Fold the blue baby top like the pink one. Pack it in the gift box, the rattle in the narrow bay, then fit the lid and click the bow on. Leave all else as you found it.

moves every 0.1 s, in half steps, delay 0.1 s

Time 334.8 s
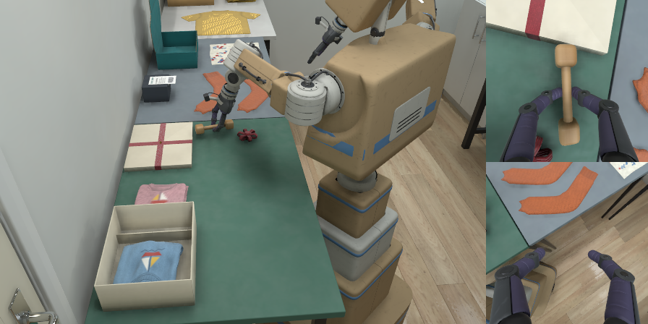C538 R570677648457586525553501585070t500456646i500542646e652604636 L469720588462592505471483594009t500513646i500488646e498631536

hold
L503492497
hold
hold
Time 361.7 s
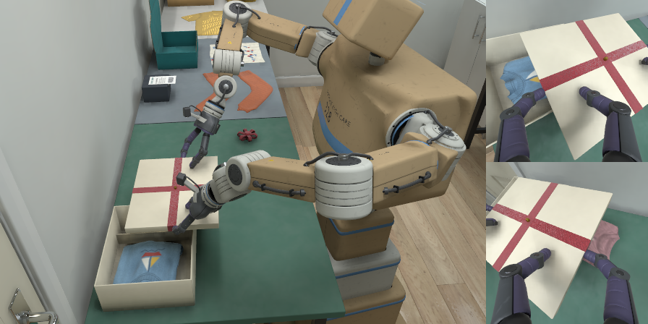C538 R457690491453575453452524584052t500466646i500534646e493616574 L460690434447575539537479591053t500528645i500458647e541617375

R508502449 L507500465
R508502449 L507500465
R508502449498496502500 L507502465
R508500449 L507502465500502502500
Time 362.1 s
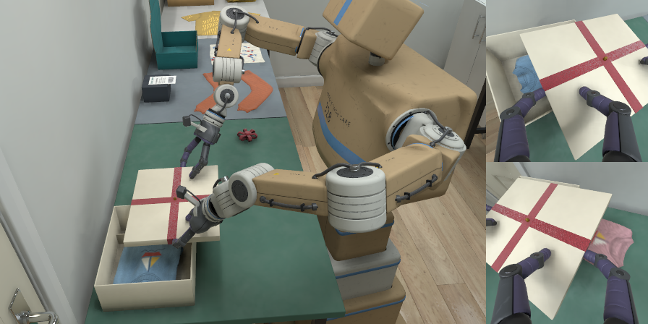C538 R457691482453574453452523584052t500466646i500534646e491616567 L461691426447575539537479591053t500528645i500458647e544618372

R508502449 L505500464
R508502451i500486498 L505500466
R506502450 L505502466
R506500450496498501500 L507502467502500500500
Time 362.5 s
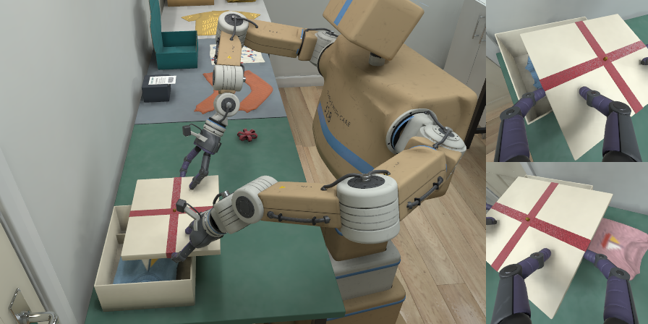C538 R458693473453574452451523584052t500466646i500534646e490618557 L462692416446575538536480591053t500528645i500458647e548619368

R508500451 L507500467
R508502451 L507500467
R507502453 L504500468
R507498467 L503500482
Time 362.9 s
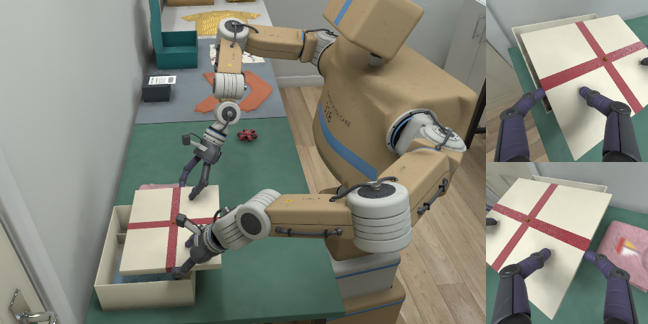C538 R459694462453574452451524584052t500466646i500534646e491620546 L463694406446575538535479591053t500528645i500458647e552621364

R505496485
hold
hold
R491496494 L490496510500502502500
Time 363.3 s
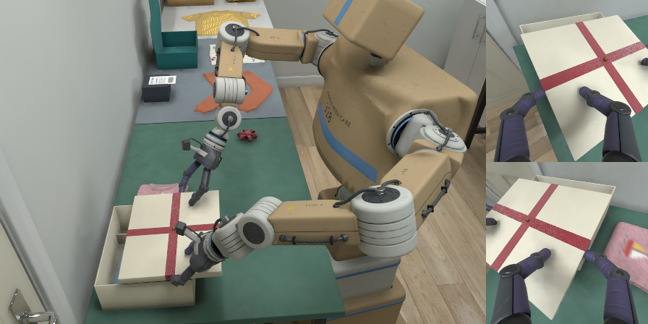C538 R459695460453574452451524584052t500466646i500534646e491620545 L463694403446575538535479591053t500528645i500458647e553621363

R479498494i500485498 L478498510
R474500495498498502500 L473498511
R474498495 L473498511
R475498493 L473496511
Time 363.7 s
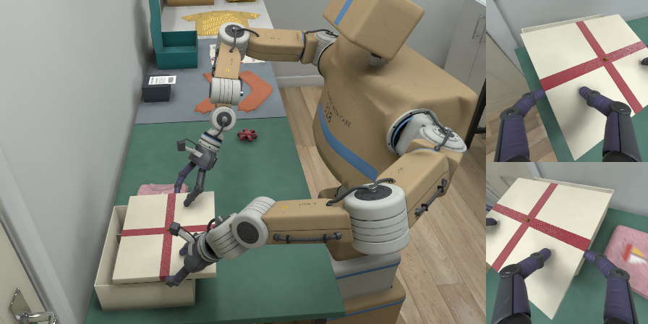C538 R455695460453574451451523584051t500466646i500534646e491621545 L459695403445575537535480591053t500528645i500458647e550622365

R475498493498498502500 L473496511499502504500
R475496493 L473496511
R477496493 L473498511
R481498492496498501500 L478498510
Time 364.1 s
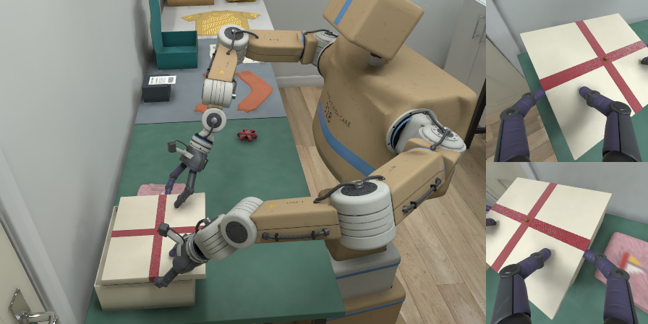C538 R449696459452573451450523584051t500466646i500534647e490623544 L453695403445575537535481592053t500528645i500458647e546623369

R487500493i500486498 L486498511
R493500495498496502500 L489498512
R493498495 L489500512
R493498493498498502500 L490500510
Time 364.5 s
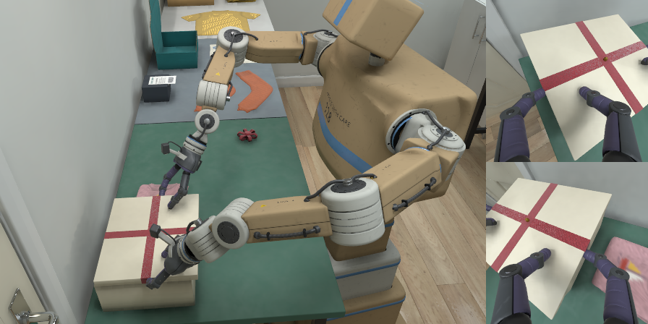C538 R444697459452573451450523583051t500466646i500534647e490624544 L449696403444575537535481592053t500528645i500458647e542625372

R493500493 L492500511502504502500
L495498513
hold
hold
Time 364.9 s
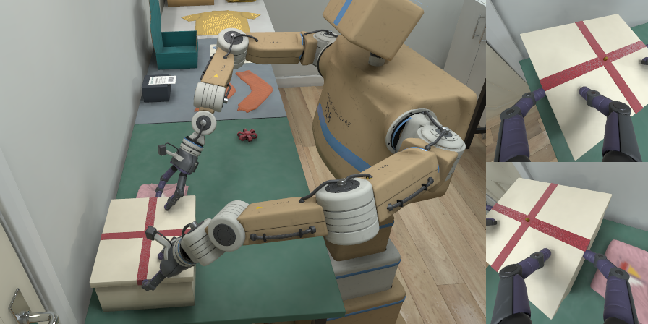C538 R443698459452572451450523583051t500466646i500534647e490625543 L447697402444574537536481592053t500528645i500458647e541625373

Ri500486498
hold
R503496496498498500500
R505498497498498498500 L503500515502502498500
R505500497 L503502515
R503502494 L502502513
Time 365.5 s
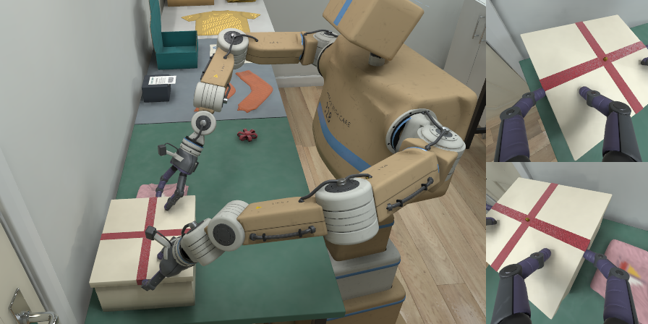C538 R443698459452573451450523583051t500466646i500534647e490625543 L447697402444574537535481592053t500528645i500458647e541626373

R503502494 L502500513
R505502495 L502500513
R505500495 L502502513
R505500495 L502502513
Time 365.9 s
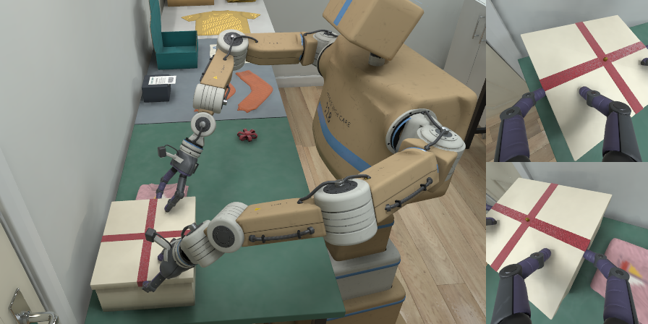C538 R443699459453573451450523583051t500466646i500534647e490626543 L447698402445575537535481592053t500528645i500458647e541626374

hold
hold
hold
R503498494 L504498513
R503500494 L504500513
